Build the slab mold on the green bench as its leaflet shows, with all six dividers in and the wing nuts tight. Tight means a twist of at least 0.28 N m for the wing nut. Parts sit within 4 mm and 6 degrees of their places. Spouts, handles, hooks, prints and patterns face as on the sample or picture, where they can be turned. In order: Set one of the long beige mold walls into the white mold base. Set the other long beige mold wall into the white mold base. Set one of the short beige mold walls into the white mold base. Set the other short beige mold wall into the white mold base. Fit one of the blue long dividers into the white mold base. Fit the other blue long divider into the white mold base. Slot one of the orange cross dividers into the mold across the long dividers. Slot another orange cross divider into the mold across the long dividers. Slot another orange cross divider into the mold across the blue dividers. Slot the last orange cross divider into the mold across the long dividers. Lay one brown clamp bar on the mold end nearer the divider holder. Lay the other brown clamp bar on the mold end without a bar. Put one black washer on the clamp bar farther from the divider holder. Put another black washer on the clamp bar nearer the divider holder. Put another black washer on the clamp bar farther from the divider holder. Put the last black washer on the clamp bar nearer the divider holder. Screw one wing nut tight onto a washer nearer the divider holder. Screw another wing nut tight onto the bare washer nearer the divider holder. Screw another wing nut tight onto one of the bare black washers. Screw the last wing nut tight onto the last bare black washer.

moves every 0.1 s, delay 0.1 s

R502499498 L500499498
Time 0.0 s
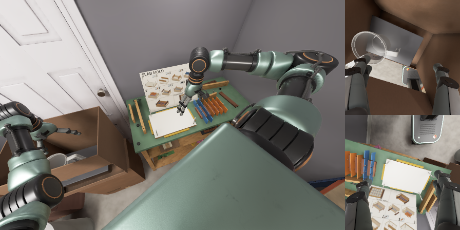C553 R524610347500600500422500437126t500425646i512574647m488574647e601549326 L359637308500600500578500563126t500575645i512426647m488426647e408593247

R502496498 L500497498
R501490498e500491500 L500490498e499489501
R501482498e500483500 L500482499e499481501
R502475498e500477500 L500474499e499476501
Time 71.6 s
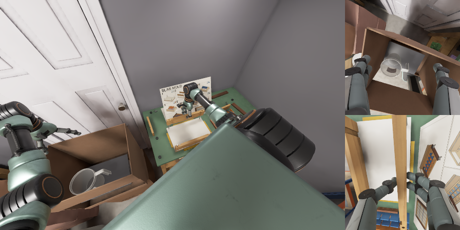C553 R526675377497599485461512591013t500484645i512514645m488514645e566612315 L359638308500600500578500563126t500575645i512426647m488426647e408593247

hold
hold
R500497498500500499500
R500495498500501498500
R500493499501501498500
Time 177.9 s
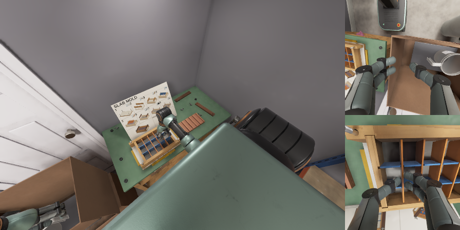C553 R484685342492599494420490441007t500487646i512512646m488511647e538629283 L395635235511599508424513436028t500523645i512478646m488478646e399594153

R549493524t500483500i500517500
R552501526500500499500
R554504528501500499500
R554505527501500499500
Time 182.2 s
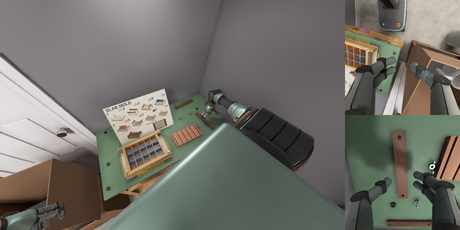C553 R570690387499600499420498441045t500469646i512530647m488530647e585602315 L394635235511599508424513436028t500523645i512478646m488478646e398593153

hold
hold
hold
hold
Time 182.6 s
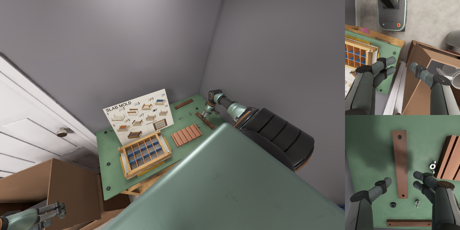C553 R570691386498600499420498441045t500469646i512530647m488530647e584602314 L395635235510599508424513436028t500523645i512478646m488478646e398594153

hold
hold
R501505499
R502511500
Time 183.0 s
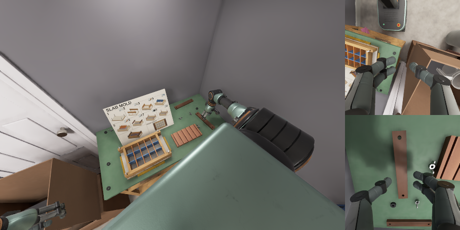C553 R570690387499600499420498441045t500469646i512530647m488530647e585602315 L395635235511599508424513436028t500523645i512478646m488478646e399594153

R502509500
R501502500
hold
hold
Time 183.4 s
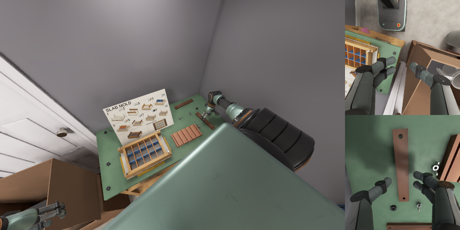C553 R571694387498600499420498441045t500469646i512530647m488530647e582603315 L395635235510599508424513436028t500523645i512478646m488478646e398594153

hold
hold
R500506499
R500514499
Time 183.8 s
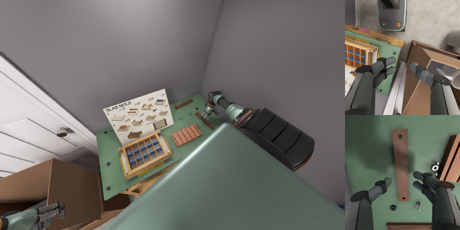C553 R571694387499600499420498441045t500469646i512530647m488530647e582603315 L395635235510599508424513436028t500523645i512478646m488478646e398594153

R499519499
R500519500
R500516499
R500511499
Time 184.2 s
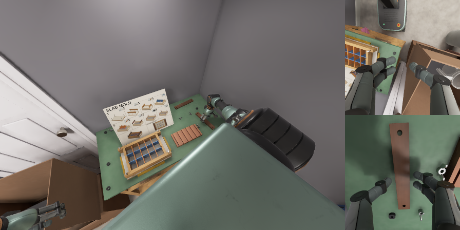C553 R570702387498600499420498441045t500469646i512530647m488530647e576606317 L395635235510599508424513436028t500523645i512478646m488478646e398594153

R500505499
hold
hold
hold
Rt500509500i500492500m500491500
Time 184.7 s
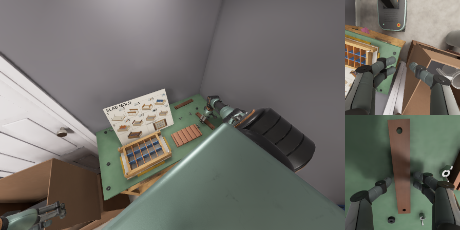C553 R570704387498600499420498441045t500469646i512530647m488530647e573607318 L395635235510599508424513436028t500523645i512478646m488478646e398594153

Rt500503499i500498499m500497499
Rt500510497i500492498m500492498
Rt500518494i500486496m500486496
Rt500522492i500482495m500482495
